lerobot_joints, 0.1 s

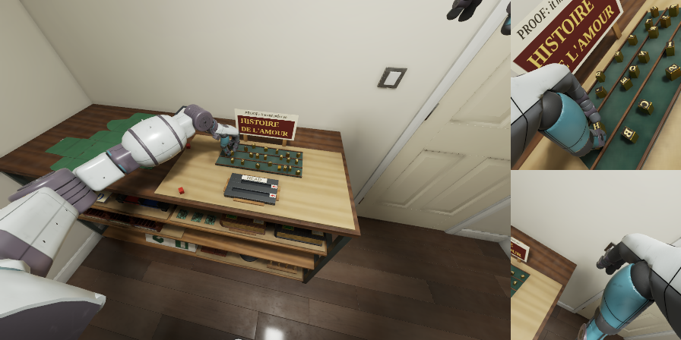R joints 113 56 -55 108 -102 105 -134, 630 -289 583, 0 0 -100, 100 0 0, 119, tips 21 -14 152, 30 130 154, 6 130 155. L joints 63 48 -51 90 64 -57 0, 780 265 47, 0 0 -100, -85 53 0, 3, tips 21 -40 153, 24 -74 155, 8 -54 92. Torso joints 531. Base. Head 12 47. Camera 153 16 626, 66 14 -74, 20 -98 0
{"right_j1.pos": 113.4, "right_j2.pos": 56.2, "right_j3.pos": -54.8, "right_j4.pos": 108.3, "right_j5.pos": -101.7, "right_j6.pos": 104.6, "right_j7.pos": -134.4, "right_grip.pos": 100, "right_thumb_x.pos": 21.3, "right_thumb_y.pos": -13.6, "right_thumb_z.pos": 151.9, "right_index_x.pos": 30.0, "right_index_y.pos": 129.6, "right_index_z.pos": 153.6, "right_middle_x.pos": 5.7, "right_middle_y.pos": 130.3, "right_middle_z.pos": 154.5, "left_j1.pos": 62.9, "left_j2.pos": 48.3, "left_j3.pos": -51.3, "left_j4.pos": 90.5, "left_j5.pos": 63.6, "left_j6.pos": -57.1, "left_j7.pos": -0.1, "left_grip.pos": 3, "left_thumb_x.pos": 21.5, "left_thumb_y.pos": -40.5, "left_thumb_z.pos": 152.7, "left_index_x.pos": 23.9, "left_index_y.pos": -74.0, "left_index_z.pos": 154.7, "left_middle_x.pos": 8.3, "left_middle_y.pos": -54.2, "left_middle_z.pos": 91.6, "t1.pos": 530.9, "forward.pos": 0.0, "left.pos": 0.0, "turn_left.pos": 0.0, "pan.pos": 11.7, "tilt.pos": 47.3}

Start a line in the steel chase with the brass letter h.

{"right_j1.pos": 113.4, "right_j2.pos": 56.3, "right_j3.pos": -54.7, "right_j4.pos": 108.3, "right_j5.pos": -101.7, "right_j6.pos": 104.6, "right_j7.pos": -134.4, "right_grip.pos": 100, "right_thumb_x.pos": 21.2, "right_thumb_y.pos": -13.5, "right_thumb_z.pos": 151.9, "right_index_x.pos": 30.0, "right_index_y.pos": 129.5, "right_index_z.pos": 153.6, "right_middle_x.pos": 5.7, "right_middle_y.pos": 130.2, "right_middle_z.pos": 154.5, "left_j1.pos": 63.1, "left_j2.pos": 48.5, "left_j3.pos": -51.2, "left_j4.pos": 90.8, "left_j5.pos": 63.7, "left_j6.pos": -57.5, "left_j7.pos": 0.1, "left_grip.pos": 0, "left_thumb_x.pos": 22.4, "left_thumb_y.pos": -50.6, "left_thumb_z.pos": 150.0, "left_index_x.pos": 25.8, "left_index_y.pos": -64.8, "left_index_z.pos": 152.0, "left_middle_x.pos": 8.3, "left_middle_y.pos": -54.2, "left_middle_z.pos": 87.6, "t1.pos": 531.0, "forward.pos": 0.1, "left.pos": 0.0, "turn_left.pos": 0.0, "pan.pos": 11.6, "tilt.pos": 47.3}
